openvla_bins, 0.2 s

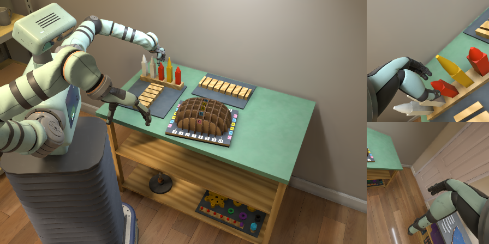R -143 -4 888, 0 75 66, 100 -4 4, 81, tips 13 -10 103, 18 89 104, 3 90 105. L -127 -339 1929, 0 74 67, -36 63 -69, 37, tips 13 -15 105, 18 -64 106, 4 -64 106. Base. Camera 1190, 0 -74 -67

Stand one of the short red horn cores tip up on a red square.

128 128 128 128 128 128 255 128 128 128 128 128 128 128 128 128 128 128 128 127 128 128 116 128 128 128 128 128 128 128 128 128 128 128 128
